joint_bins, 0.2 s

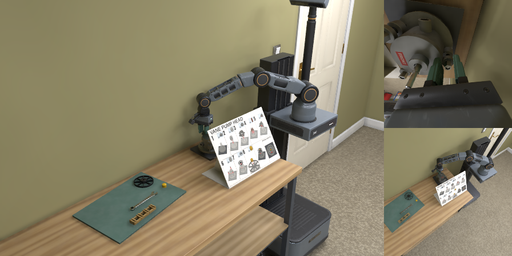R joints 119 62 52 0 66 135, -236 -538 108, 0 1 -100, -96 -29 0, 24. Torso joints 572. Base. Camera 1245 -1895 1097, -68 59 -43, 66 75 -2

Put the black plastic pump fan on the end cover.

128 121 128 128 134 128 66 128 128 128 128
